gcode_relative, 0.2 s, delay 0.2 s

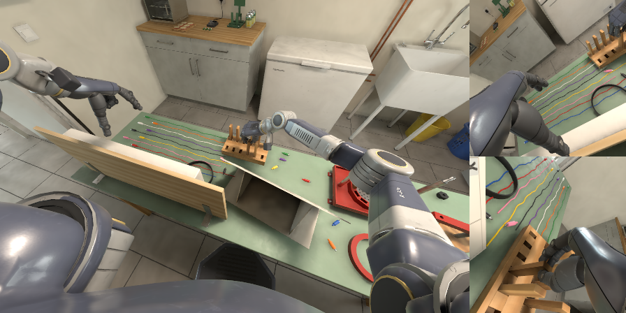R 619 21 893, 26 0 -97, 17 98 5, 7, tips 15 35 124, 24 57 125, 6 57 125, -10 41 63, -21 40 57. L 402 381 1172, 0 0 -100, -98 18 0, 96, tips 15 12 123, 23 -106 124, 6 -106 125, -10 -40 66, -21 -39 60. Base. Camera 106 13 1470, 58 9 -81, 15 -99 0

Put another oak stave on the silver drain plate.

T1 G91 G1 X-0.8 Y0.6 Z15.1 A0.0 B0.0 C0.0 S0.0
T1 M100 (ring) 0.0 0.0 -1.6
T1 M100 (little) 0.1 0.3 -1.0
